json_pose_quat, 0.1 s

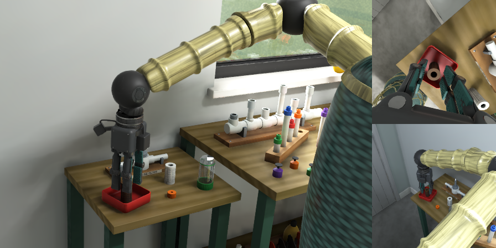R 654 136 62, 1 0 -100, 47 -88 0, 41. Camera -259 755 646, 70 -61 -36, -63 -77 7
{"arm": {"position": [0.654, 0.136, 0.062], "rotation": [0.001, -0.971, -0.240, -0.003], "gripper": 0.041}}

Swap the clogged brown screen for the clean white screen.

{"arm": {"position": [0.654, 0.136, 0.088], "rotation": [0.001, -0.970, -0.243, -0.003], "gripper": 0.047}}
